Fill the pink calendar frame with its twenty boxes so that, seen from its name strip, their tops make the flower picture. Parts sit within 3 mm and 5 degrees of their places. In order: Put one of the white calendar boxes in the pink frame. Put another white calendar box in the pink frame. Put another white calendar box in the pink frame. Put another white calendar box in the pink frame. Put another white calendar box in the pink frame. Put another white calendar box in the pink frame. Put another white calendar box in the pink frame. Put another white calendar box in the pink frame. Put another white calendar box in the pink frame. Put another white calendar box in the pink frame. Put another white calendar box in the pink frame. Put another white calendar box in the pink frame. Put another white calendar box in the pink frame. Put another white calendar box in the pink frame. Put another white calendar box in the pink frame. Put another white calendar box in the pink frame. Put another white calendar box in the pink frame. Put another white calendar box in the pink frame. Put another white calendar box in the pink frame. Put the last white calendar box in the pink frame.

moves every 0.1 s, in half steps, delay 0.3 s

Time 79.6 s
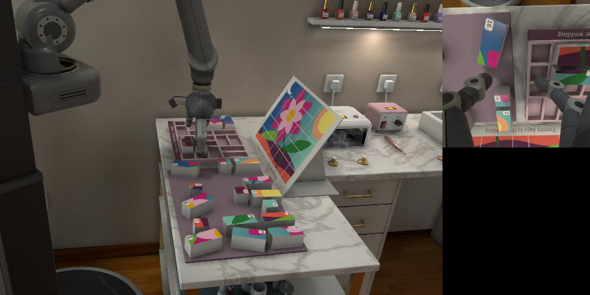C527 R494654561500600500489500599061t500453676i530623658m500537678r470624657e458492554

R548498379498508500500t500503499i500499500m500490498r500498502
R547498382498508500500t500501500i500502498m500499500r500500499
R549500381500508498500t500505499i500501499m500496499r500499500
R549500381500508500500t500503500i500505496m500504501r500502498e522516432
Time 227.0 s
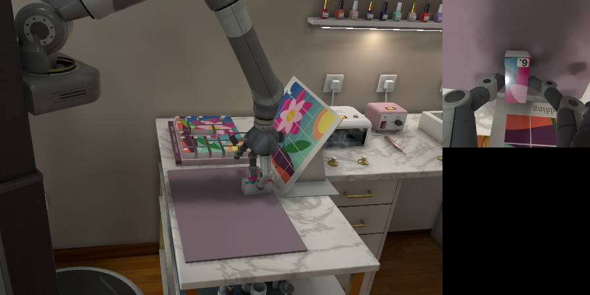C527 R538666535500600500474500596035t500470676i530623658m500528678r470623658e482515531

Ri500492506r500492506
R500498500i500492505r500492506
R500482500i500492505r500492505
R498462500i500492505r500492505
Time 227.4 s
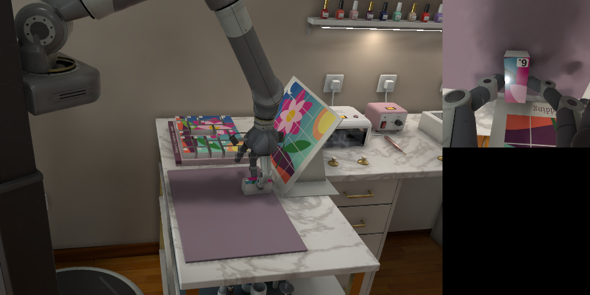C527 R538666535500600500474500596033t500471675i530614665m500527678r470614666e482515531

R498446500i500492505r500493504e479462507
R498442502i500492504r500492504
R496452511i500492504
R487468524i500493504r500494503
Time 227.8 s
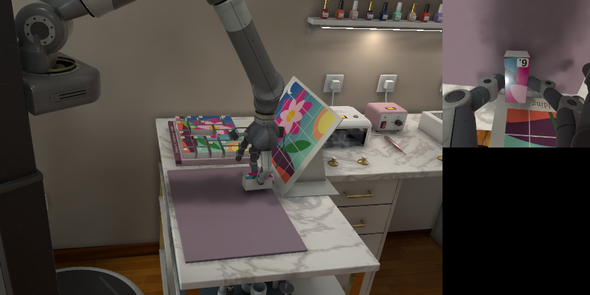C527 R538659535500600500474500596032t500471675i530604671m500527678r470605671e479510532

R475482546r500495502
R462490570500502500500
R451496590498504500500
R445500603
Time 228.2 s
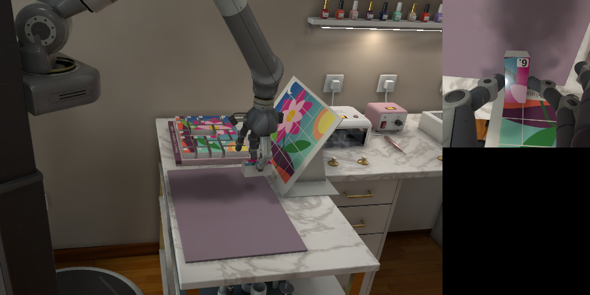C527 R535651540500600500474500597032t500471675i530596676m500527678r470598675e474503535

R442502610500502500500
R442502610500504500500
R440500608500504502500
R440500610e458498571
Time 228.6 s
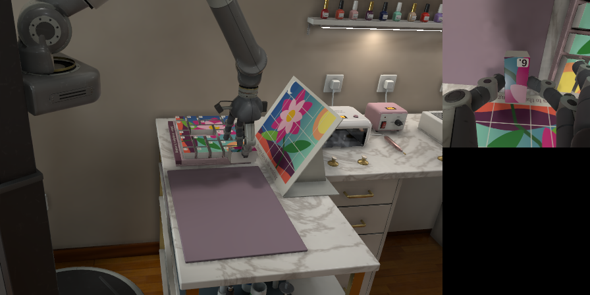C527 R523650563500600500476500597032t500471675i530595677m500527678r470595676e468500549

R442500610500502500500
R440502610500504500500
R442502608
R444502608502502500500
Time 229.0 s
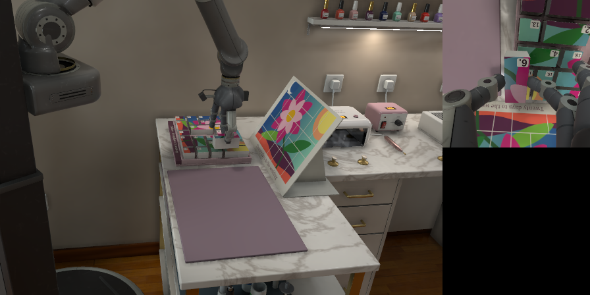C527 R510651587500600500479500598032t500471675i530595677m500527678r470595676e459500565

R450504595502502500500
R457508577
R472512553500502502500
R482518531
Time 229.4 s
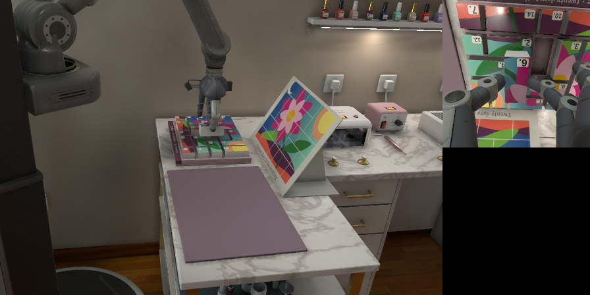C527 R497652612500600500481500598032t500471675i530595677m500527678r470595676e450502577

R496528515500500510500
R505534505498500516500
R508524499500500512500
R502508500
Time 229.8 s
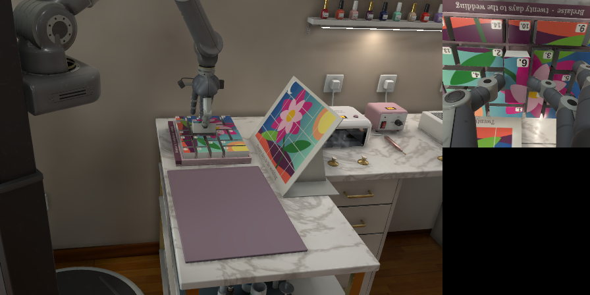C527 R493656618497600499482500598032t500471675i530595677m500527678r470595676e449507582

hold
hold
hold
hold
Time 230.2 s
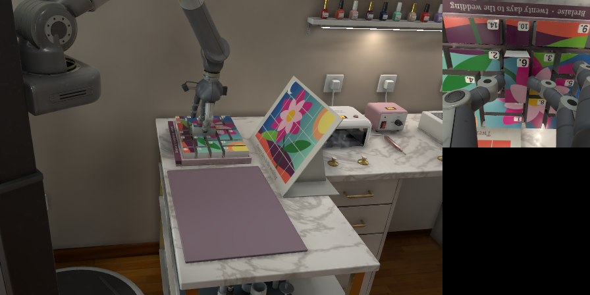C527 R494659618491600499482500598032t500471675i530595677m500527678r470595676e453511582

hold
R500508498
R500516498500502500500
R502514500
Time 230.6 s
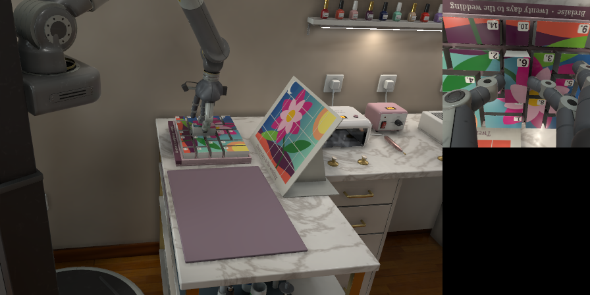C527 R494659618491600499482499598032t500471675i530595677m500527678r470595676e453511582

R504508501
R498504498503500491500
R491502497504500483500t500507498m500489497
R491500497502500488500t500502499m500496499
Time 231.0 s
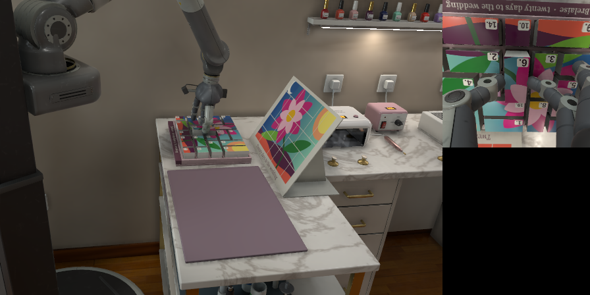C527 R494662618491600499483500598032t500471675i530595677m500527678r470595676e454514582

Rt500499500m500501500
R502500500500500498500t500498500m500502500
Rt500497500m500503500
hold
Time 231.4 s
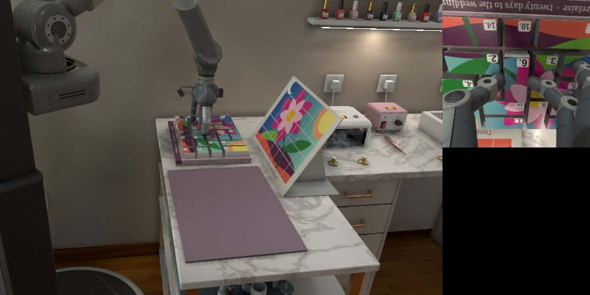C527 R493662618499600501482499598034t500470675i530595677m500528678r470595676e450511583

Ri500502499r500502499
Ri500515491m500501500r500514492
Rt500499500i500519489m500501500r500517491
Ri500519488r500521487
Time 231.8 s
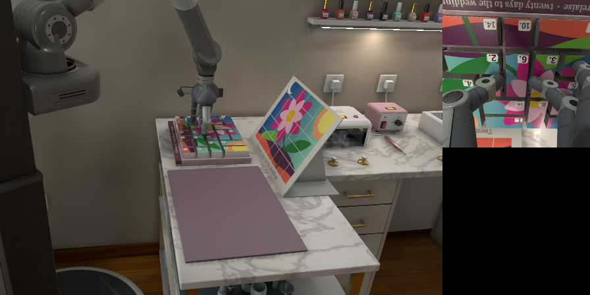C527 R493662618500600501482499598040t500468675i530595676m500531678r470595676e450511584

Ri500517488m500501500r500517489
Rt500499500i500512491r500512491
Rr500507494
R500498500i500504497
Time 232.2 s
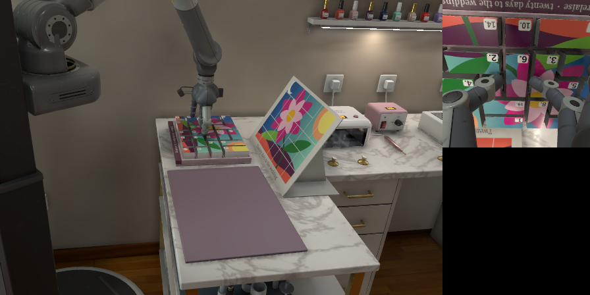C527 R493662618500600501482499598041t500467675i530616664m500531678r470617663e450511584

R500490500r500502498
R500478498t500495500m500505500
R500464490498500500500t500487500m500513500
R500458476t500479500m500521500e485464484
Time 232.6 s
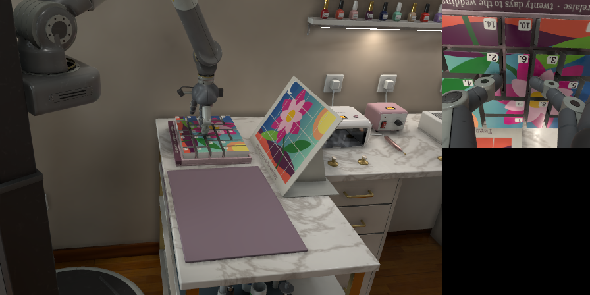C527 R493661618500600501483499598042t500466675i530624658m500532678r470624658e450510583

R503460451t500474500m500526500e492458473
R506464430t500474500m500528500e500456460
R507464410t500469500m500528500e506452446
R506462396t500470500m500528500e507448438
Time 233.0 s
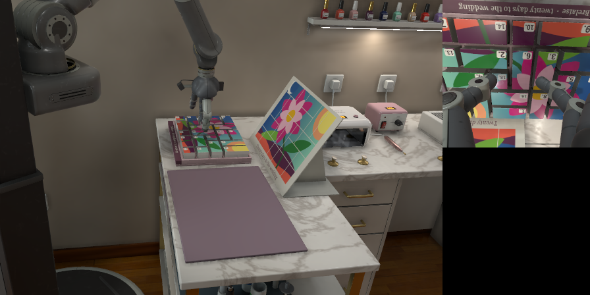C527 R494653612500600500482500598078t500449676i530623658m500551678r470624657e447502579

R506462390t500477501m500522499
R505462388
R506462390
R508462390t500495499
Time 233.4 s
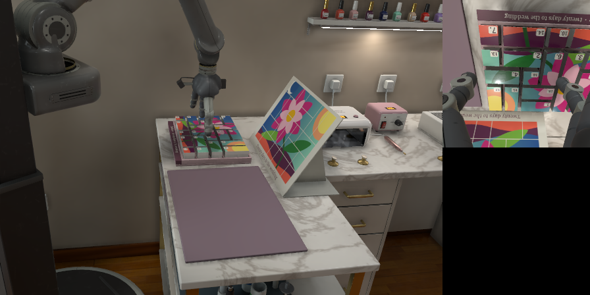C527 R495644590500600500482500598146t500416677i530623658m500586679r470624657e449491566

R508462390
R506462392
R504470404
R504480420
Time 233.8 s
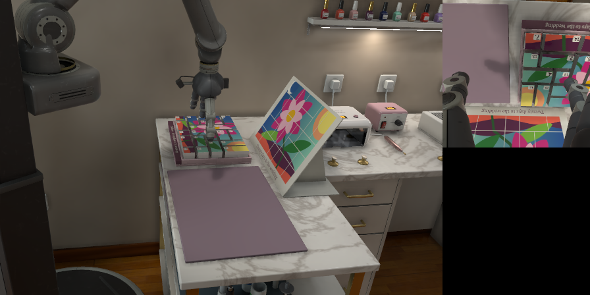C527 R496636566500600500482500598152t500409676i530623658m500590678r470624657e448482549

R504492447
R503502469
R502506486
hold
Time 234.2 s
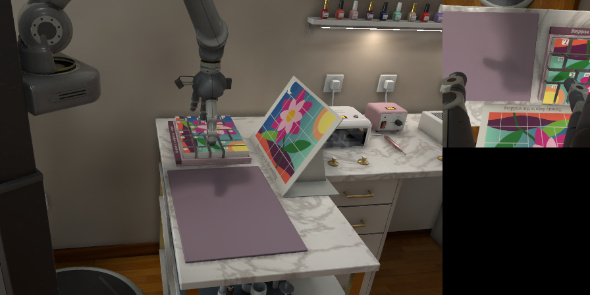C527 R497631548500600500482500598152t500407676i530623658m500590678r470624657e447477539

hold
hold
hold
hold
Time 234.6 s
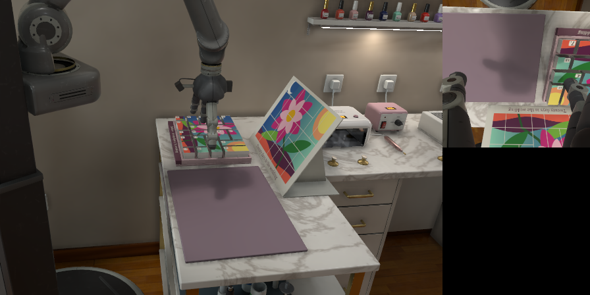C527 R497632546500600500482500598152t500407676i530623658m500590678r470624657e448477538

hold
hold
hold
hold
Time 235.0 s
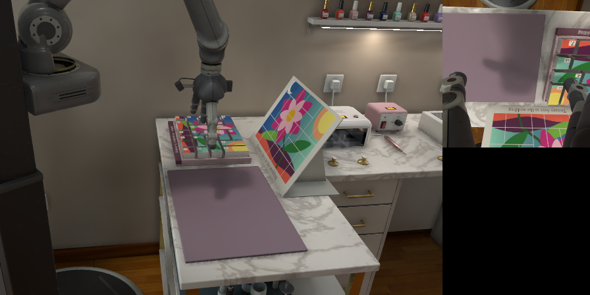C527 R497632546500600500482500598152t500407676i530623658m500590678r470624657e448477538

hold
hold
hold
hold
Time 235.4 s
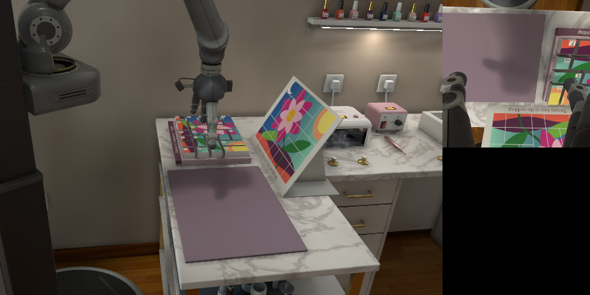C527 R497632546500600500482500598152t500407676i530623658m500590678r470624657e448477538

done
